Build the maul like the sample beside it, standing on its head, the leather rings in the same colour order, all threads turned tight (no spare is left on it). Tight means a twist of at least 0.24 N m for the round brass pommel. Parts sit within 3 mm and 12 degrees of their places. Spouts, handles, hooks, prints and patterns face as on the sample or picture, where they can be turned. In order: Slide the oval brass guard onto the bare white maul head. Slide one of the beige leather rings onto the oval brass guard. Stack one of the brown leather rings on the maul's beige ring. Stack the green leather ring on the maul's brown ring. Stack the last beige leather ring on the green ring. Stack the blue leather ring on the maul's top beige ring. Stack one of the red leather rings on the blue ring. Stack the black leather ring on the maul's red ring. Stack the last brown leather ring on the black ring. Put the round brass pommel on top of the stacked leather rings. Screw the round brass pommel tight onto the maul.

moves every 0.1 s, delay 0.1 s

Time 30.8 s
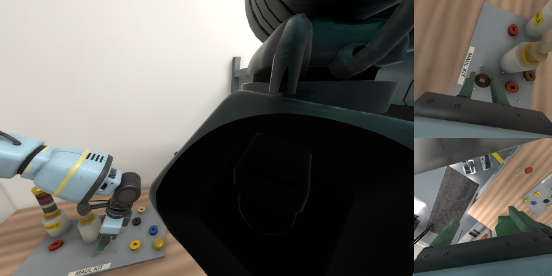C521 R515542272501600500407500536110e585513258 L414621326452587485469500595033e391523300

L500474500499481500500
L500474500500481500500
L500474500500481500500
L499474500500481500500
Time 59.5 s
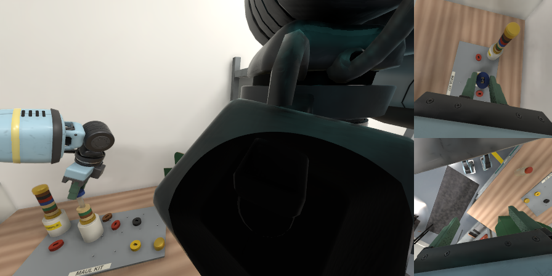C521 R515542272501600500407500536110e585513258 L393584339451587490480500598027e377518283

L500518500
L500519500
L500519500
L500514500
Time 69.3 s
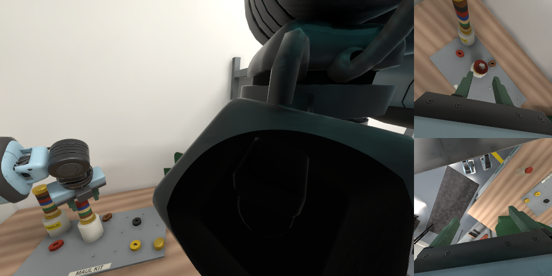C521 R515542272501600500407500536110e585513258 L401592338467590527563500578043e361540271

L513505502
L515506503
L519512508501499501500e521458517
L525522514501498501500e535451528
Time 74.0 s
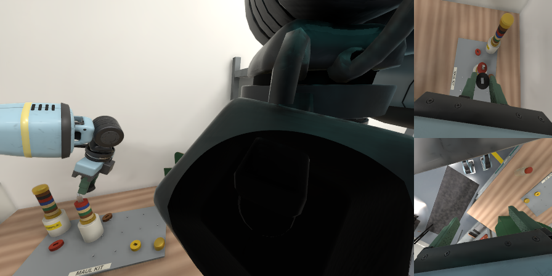C521 R515542272501600500407500536110e585513258 L401580341451587493487500599027e381516286

L500500500
L500500500500500500500
hold
hold
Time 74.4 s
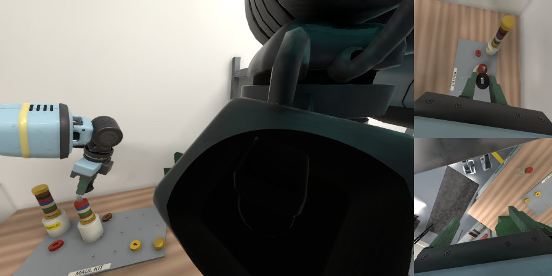C521 R515542272501600500407500536110e585513258 L400580340450587493486500599027e380516285

hold
hold
L491500499
L482500498500501500500e490503490
L481501497500502500500e491501489
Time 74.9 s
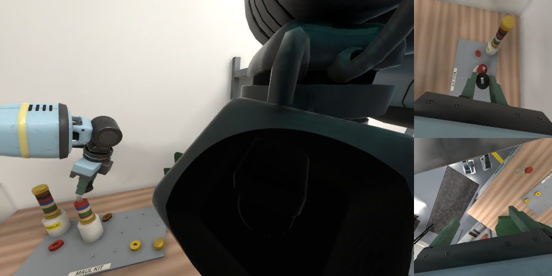C521 R515542272501600500407500536110e585513258 L400580340450587493487500599027e379516284

L487501498e495498492
L493501499e497499495
L497503500e499500498
L498507500
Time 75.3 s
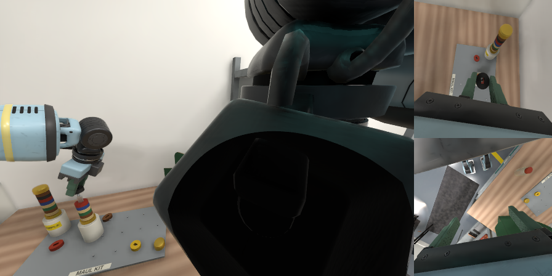C521 R515542272501600501407500536110e585513258 L393580339450587494488500599027e377517281

L499510500
L500513500
L500515500
L500515500
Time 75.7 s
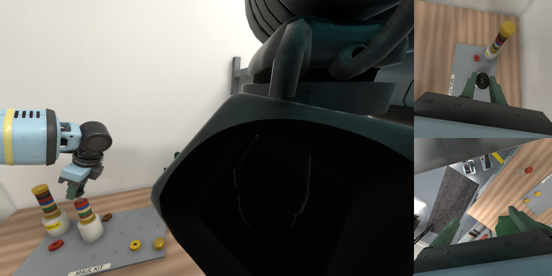C521 R515542272501600500407500536110e585513258 L393584339450586494488500599027e376518281

L500513500
L500509500
L500507500500500500512
hold
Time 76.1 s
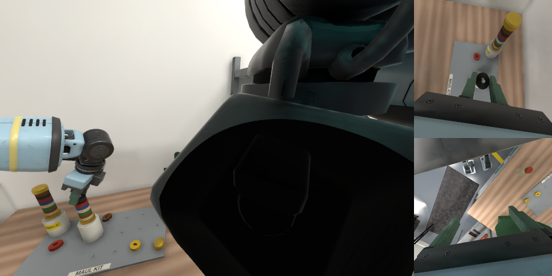C521 R515542272501600500407500536110e585513258 L393590339450586494488500599027e376520283

hold
L500500500
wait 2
L508495501500498500500
L517492505500496500500
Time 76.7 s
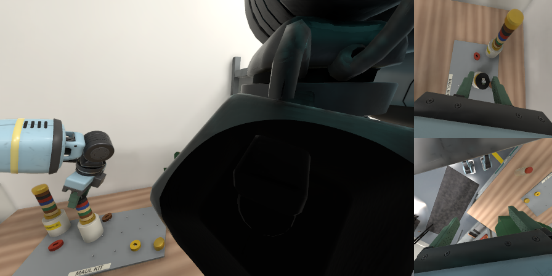C521 R515542272501600500407500536110e585513258 L393591339450586494488500599039e376520283

L522501514500493500500
L521516522500491499500
L515531526500490499500
L506539527500491499500
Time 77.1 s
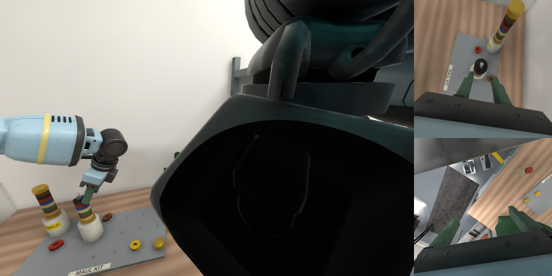C521 R515542272501600501407500536110e585513258 L400592345451586490479500598039e385517291

L500542525500492499500
L496543523500492500500
L490543516500491500500
L483541508500491500500
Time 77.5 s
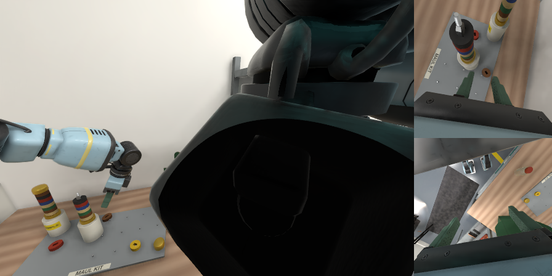C521 R515542272501600501407500536110e585513258 L402607354453587484468500595039e396525304

L481530500501493499500
L484518495501496499500
L490508496501498500500
hold
